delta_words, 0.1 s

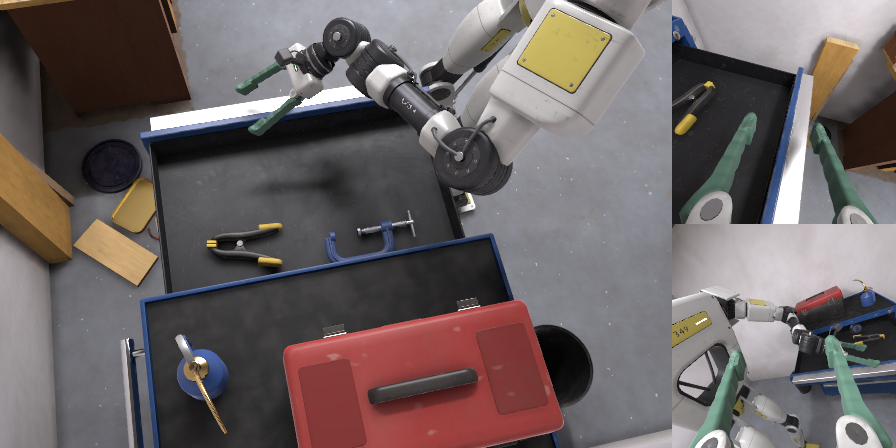R -51 810 1022, 50 10 -86, -84 31 -45, 124. L -138 1130 698, -77 59 -25, -32 0 95, 85. Camera 1256, 3 93 37, 100 -3 0

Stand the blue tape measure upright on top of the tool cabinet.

R left 1 L right 2 down 1 near 30 ccw 10 open 4
